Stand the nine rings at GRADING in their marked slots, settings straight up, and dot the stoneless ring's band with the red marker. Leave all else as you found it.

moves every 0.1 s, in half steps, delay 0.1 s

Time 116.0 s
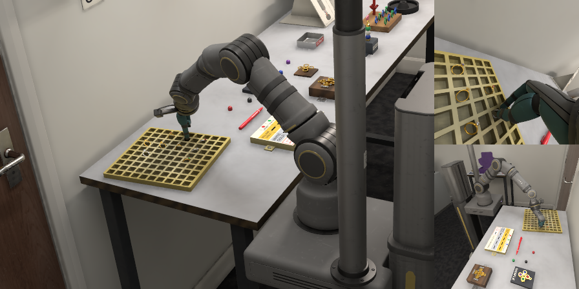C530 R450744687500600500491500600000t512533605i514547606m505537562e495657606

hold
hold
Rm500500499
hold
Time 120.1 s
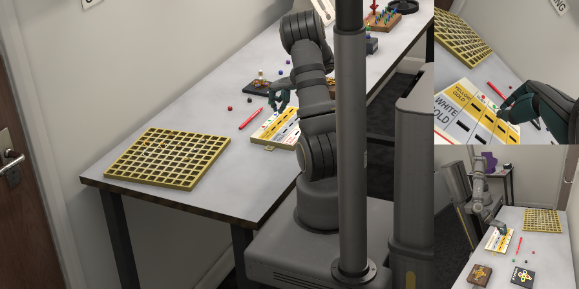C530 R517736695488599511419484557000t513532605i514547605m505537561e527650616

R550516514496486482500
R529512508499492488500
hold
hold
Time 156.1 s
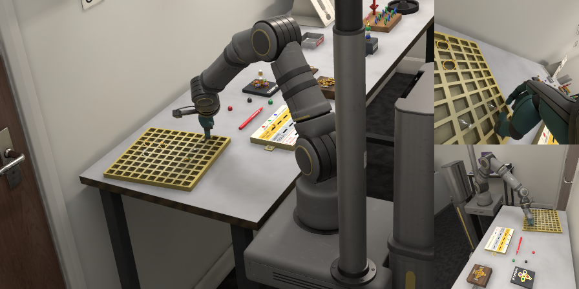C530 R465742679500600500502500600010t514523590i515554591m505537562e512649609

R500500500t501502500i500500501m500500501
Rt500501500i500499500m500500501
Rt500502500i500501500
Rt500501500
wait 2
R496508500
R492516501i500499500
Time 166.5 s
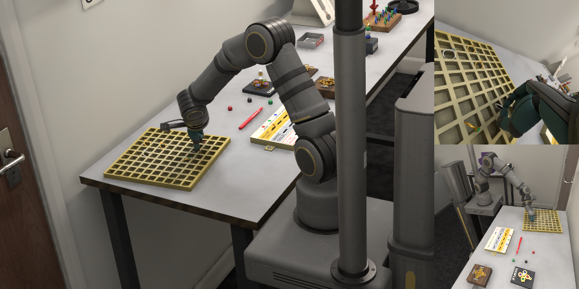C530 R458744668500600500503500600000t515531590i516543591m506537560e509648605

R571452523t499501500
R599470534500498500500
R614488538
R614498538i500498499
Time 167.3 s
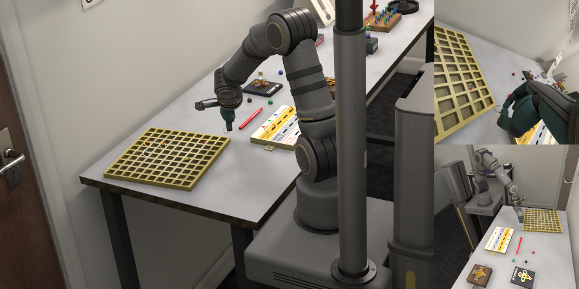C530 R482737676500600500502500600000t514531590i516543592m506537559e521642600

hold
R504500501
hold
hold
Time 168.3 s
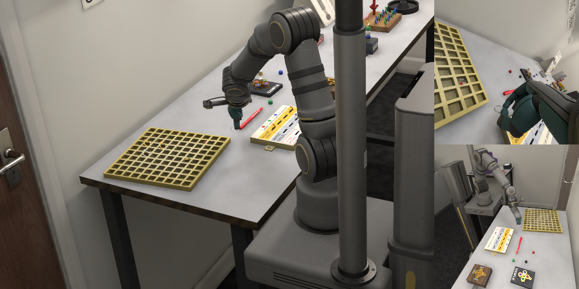C530 R485737677500600500502500600000t514531590i516543592m506537559e522641600

R537500526505476489500
R557498537508464483500
R568498544510458481500
R574498547512456480500
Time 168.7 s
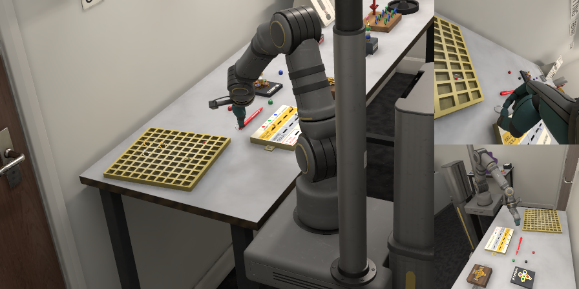C530 R489737680504600502493498600000t514531590i516543592m506537559e523641600

R575498549512454480500
R577498549512454480500
R577498549511454478500
R577498549511454478500t501501499e553510524
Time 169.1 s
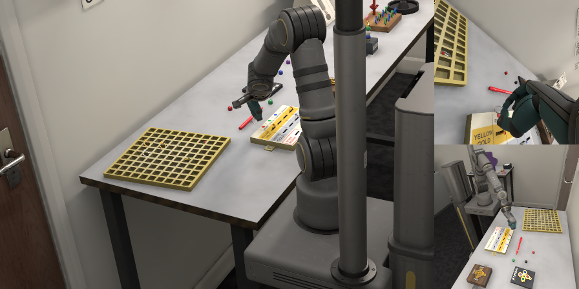C530 R501737687513599510470494595000t514531590i516543592m506537559e526642602

R577500549513454478500e578516529
R577500549512454480500e609526533
R577500549514454480500e637538530
R579496549512454480500e658554525
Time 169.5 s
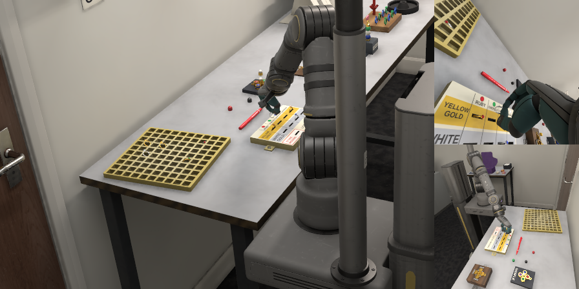C530 R513737696521596521445494583000t515531590i516542591m506537559e540645608

R581494551514454480500e667574518
R579500549514454480500
R572508544514456482500
R559518535512464484500
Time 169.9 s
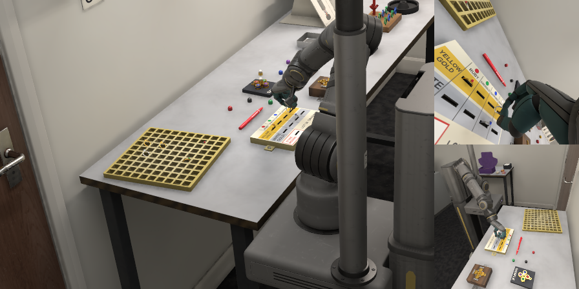C530 R523738702524592530429496570000t515531590i516542591m506537559e559653611

R541522525511472489500
R524518515
R511512509
hold
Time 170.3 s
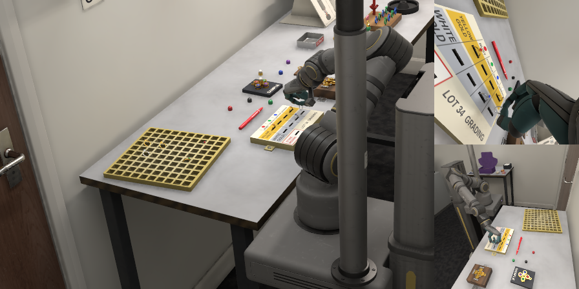C530 R531740707524589539418497557000t515531590i516542591m506537559e572664612

hold
hold
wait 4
R498502498500498500500
R498506496
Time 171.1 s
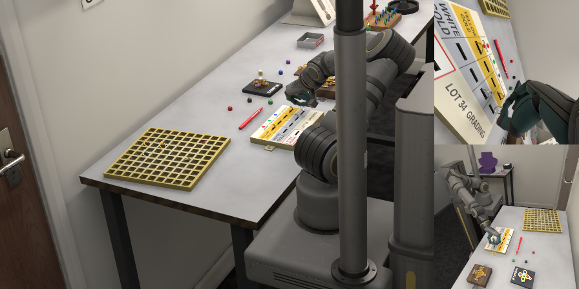C530 R532741708524588540417497556000t515531590i516542591m506537559e573666612

R498508496
R498510498
R498510500
R498512500
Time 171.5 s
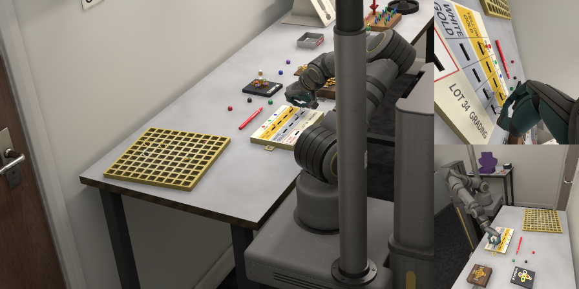C530 R532742707524588540417497555000t515531590i516542591m506537559e573666612

R498512500
R498512500
hold
hold
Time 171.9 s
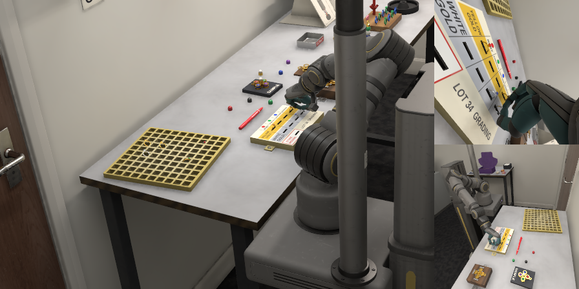C530 R532744707524588540417497555000t515531590i516542591m506537559e573666613

hold
hold
Rt500501500i500499500
Rt499500500i500499500
Rt500499500i500501500
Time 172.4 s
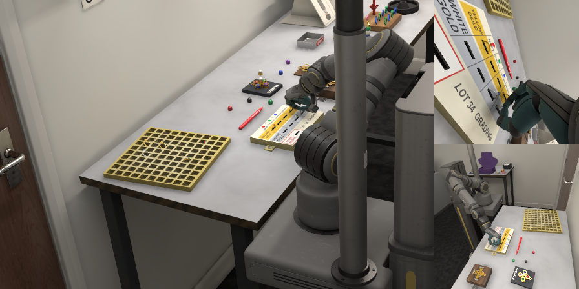C530 R532744707524588540416497555000t515531590i516542591m506537559e572666613

Rt500498500i500502500
Rt500497500i499503500
Rt500494500i499509500m500500501
Rt500496500m500500502
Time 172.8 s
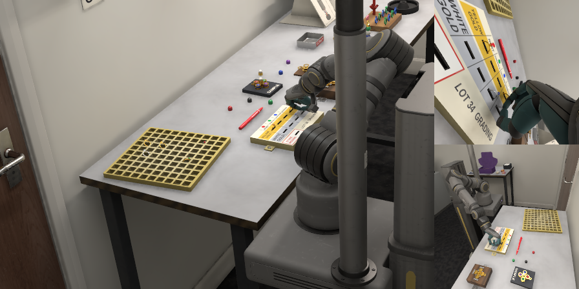C530 R532744707524588540417497555000t514529590i516544592m506537559e572666613

Rt500499500
Rm499500502
hold
hold
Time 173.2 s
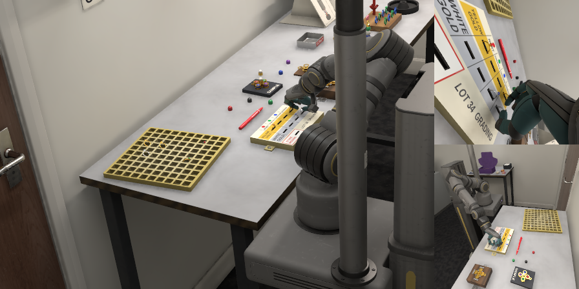C530 R532744707524588540417497555005t514527590i515552592m506537561e572666613

Rm500500501
hold
hold
R491486493498502500500t500498501i499502500
R480474484498508502500
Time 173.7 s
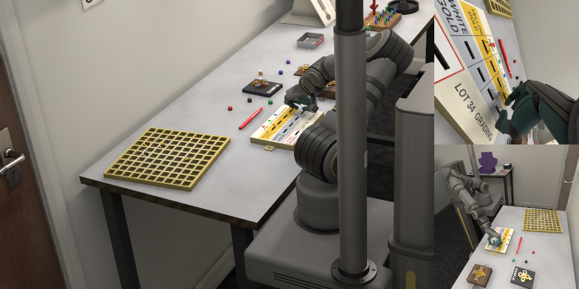C530 R531744707524588540417497555005t514527590i515552592m505537562e572666613

R460466473495518509500
R441468463492530513500t500499500i500501500
R430476456488540518500
R424482453486546520500
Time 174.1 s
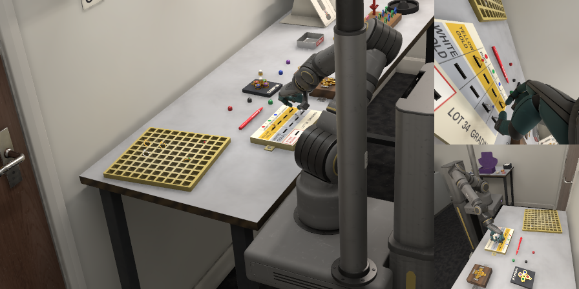C530 R526740703524590536422496563008t514525591i515554592m505537562e566658611

R424484455489550522500
R424484457489550524500
R422482459491550523500
R422484457491550523500
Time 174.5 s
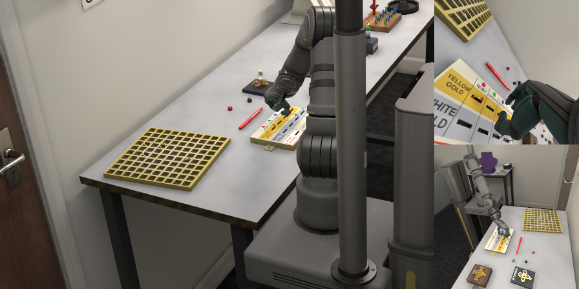C530 R515739695521595523440494580008t514525591i515554592m505537562e539645608

R422488457489550522500
R422490455489550522500
R422492455489550522500
R420494453489548522500
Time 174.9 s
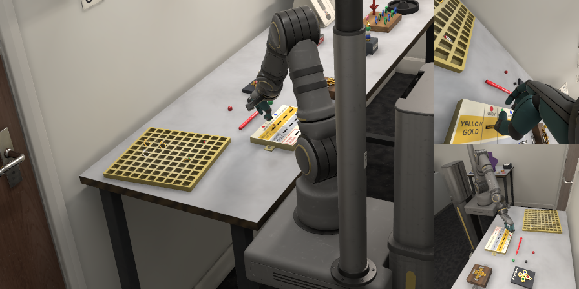C530 R503738689514598513464493593008t514525591i515554592m505537562e523642602

R415496448488548520500
R408500443486546520500
R395504434488542518500
R382508426490536515500
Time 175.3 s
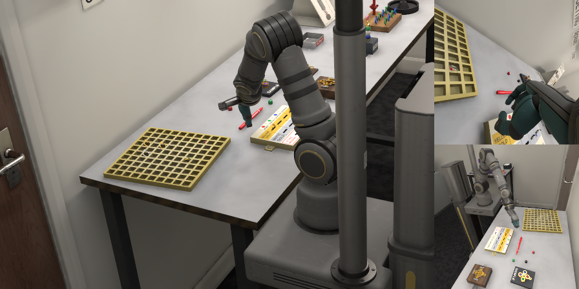C530 R491738680506600504488497599008t514525591i515554592m505537562e513642595

R373514419493526511500
R370518413
R375520415
R381520420
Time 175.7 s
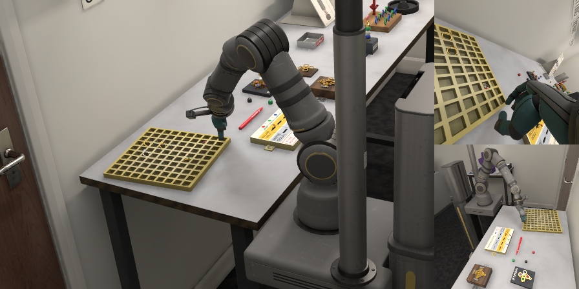C530 R472740668500600500502500600008t514525591i515554592m505537562e504643589

R399518432
R418516444
R447510462
hold
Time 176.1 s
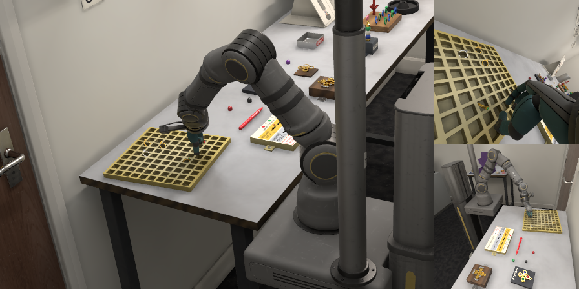C530 R457742658500600500503500600008t514525591i515554592m505537562e497646583

hold
R496500499
hold
hold
hold
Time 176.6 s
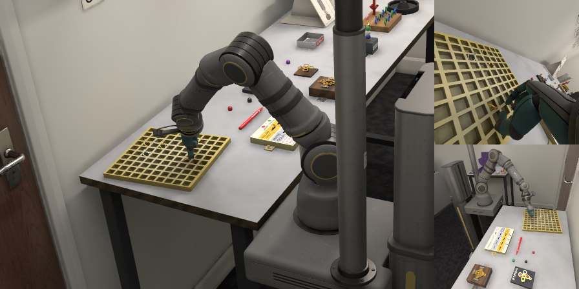C530 R455743656500600500502500600008t514525591i515554592m505537562e496647582

hold
hold
hold
hold
R502500502
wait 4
R494508501
R490514501
R488522501500502500500
R488524501
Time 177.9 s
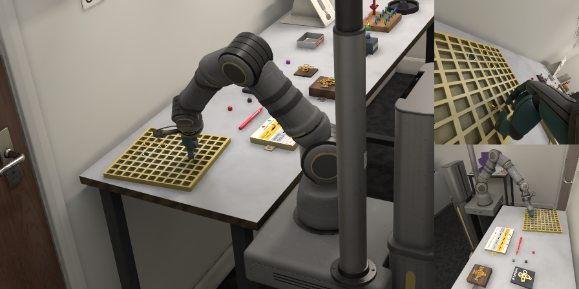C530 R454743656500600500502500600008t514525591i515554592m505537562e495648582

R492522503
R496516502
R498510502
hold
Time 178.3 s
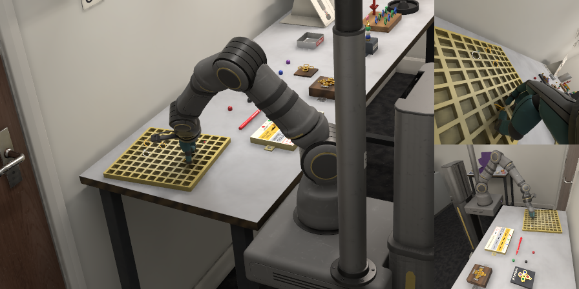C530 R453747656500600500503500600008t514525591i515554592m505537562e492650583

hold
hold
Rt500503500i500497500
Rt500505500i500495500
hold
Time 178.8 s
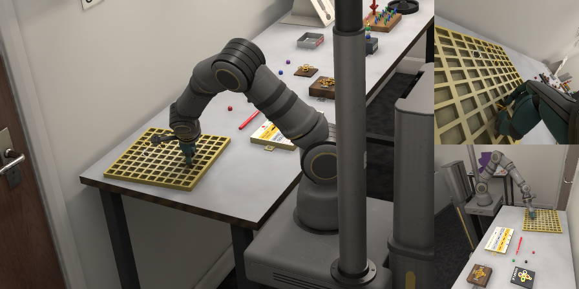C530 R453747656500600500503500600006t514526591i515553592m505537562e492650583

Ri501495500
Ri500495500
Rt500502500i500495500
Rt500503500i501495500
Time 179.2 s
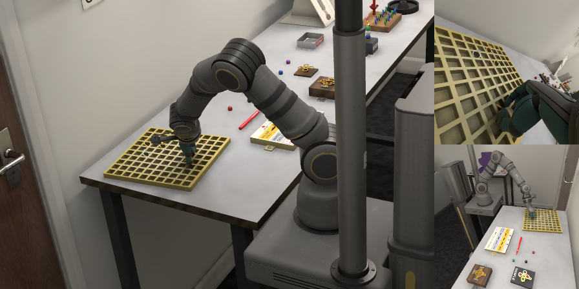C530 R453747656500600500503500600000t514530591i515548592m505537562e492650583

Rt500504500
Rt500504500i500497499
Rt500501499i500498498m500500499
Rm500500498
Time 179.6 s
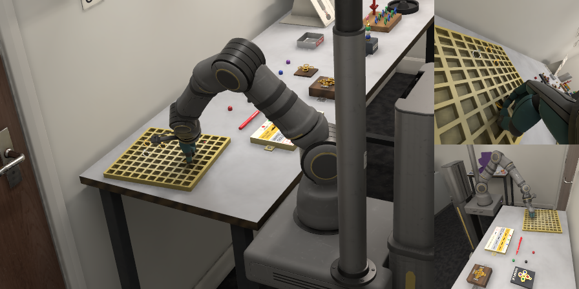C530 R453747656500600500503500600000t514532591i516545593m505537562e492650583

hold
Rm500500498
hold
hold
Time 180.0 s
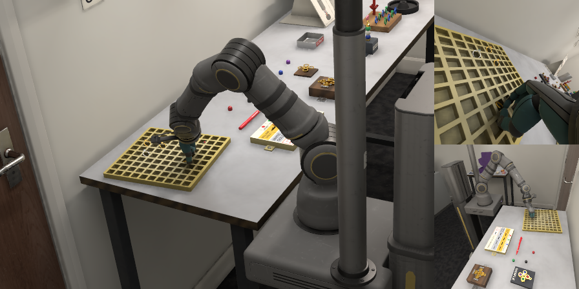C530 R453747656500600500503500600000t514531591i516544592m505537560e492650583

R500492500
R500482500
R500468500
R506458503
R528448513
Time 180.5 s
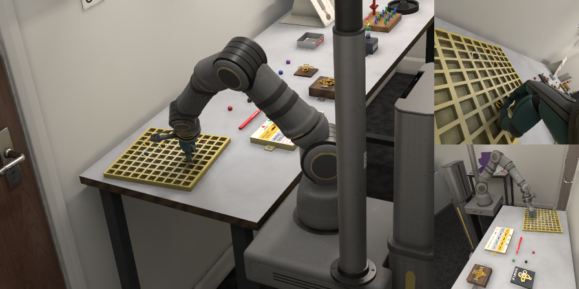C530 R453746656500600500503500600000t514531591i516544592m505537560e493649582

R553444524
R587456538
R613474549500498498500
R623492553
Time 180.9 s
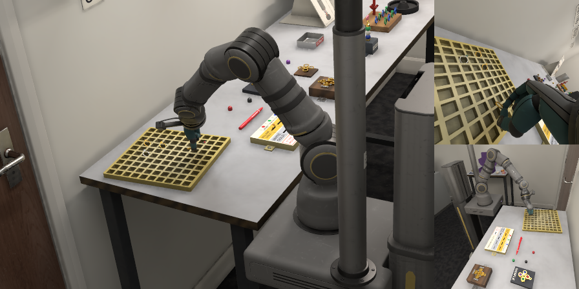C530 R459738659500600500503500600000t514531591i516544592m505537560e500645583

R623500551
R606502545
R587502536
R557502523
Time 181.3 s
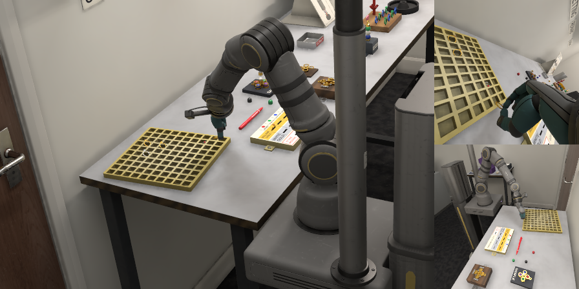C530 R478737667500600500502500600000t514531591i516544592m505537560e508641586

hold
R513500506502500500500
hold
hold
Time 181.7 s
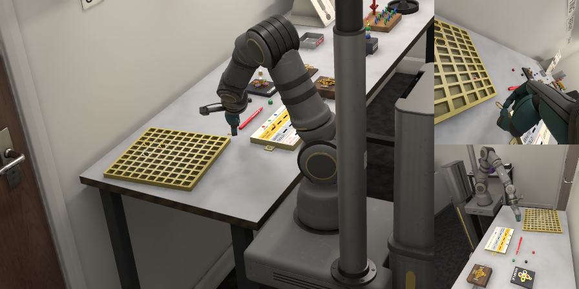C530 R484737669500600500502500600000t514531591i516544592m505537560e510641587

hold
hold
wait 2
R514498514496496486500
R529498527495490472500
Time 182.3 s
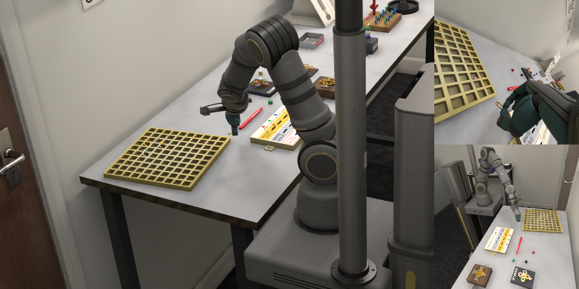C530 R484737669501600501502499600000t514531591i516544592m505537560e509641587

R543496539491486459500
R550496544490484453500
R552496546492484449500
R554498548492484449500
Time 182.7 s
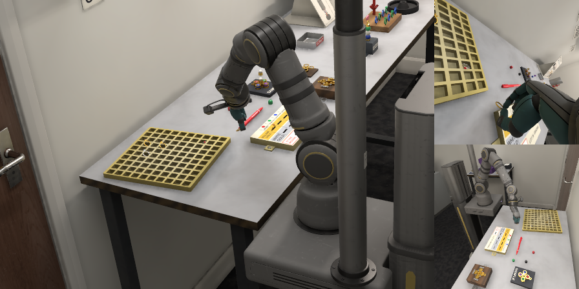C530 R490737675520598498496503600000t514531591i516544592m505537560e508642590

R556498547492484449500
R556498547492484449500
R556498547492484449500
R556498547491484447500
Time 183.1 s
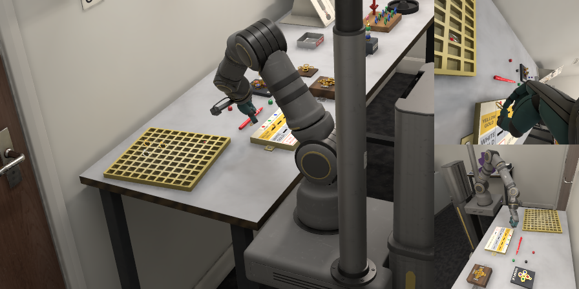C530 R500736682545589496489509599000t514531591i516544592m505537560e504646596

R554498548491484447500
R554500546491484447500
R554508546492484449500
R552518542492484451500e471544540
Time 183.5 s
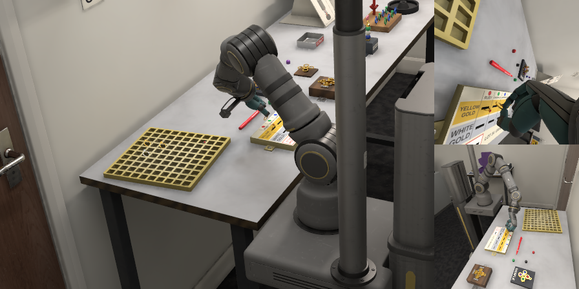C530 R508736689568573498485517597000t514531591i516544592m505537560e499651601

R543526535493486457500
R533530526494490466500
R520524516495492478500
R509516509
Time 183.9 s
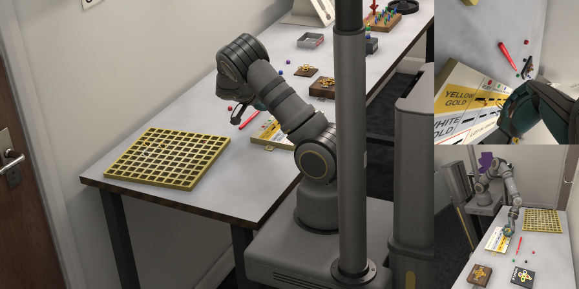C530 R515739694582557500483525595000t514531591i516544592m505537560e495657606

R504506503500498496500
hold
hold
hold
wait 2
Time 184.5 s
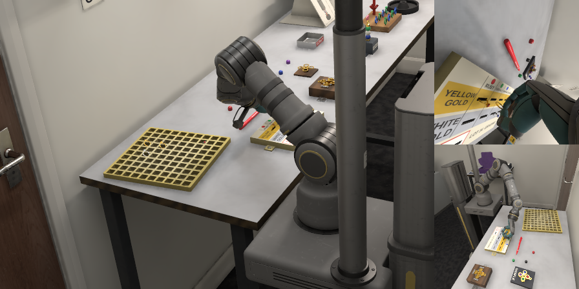C530 R516740695584554501482526595000t514531591i516544592m505537560e494659608

hold
R500504500491498505500
R500508502483496510500
R500508502483496510500
R500508502
R498510502
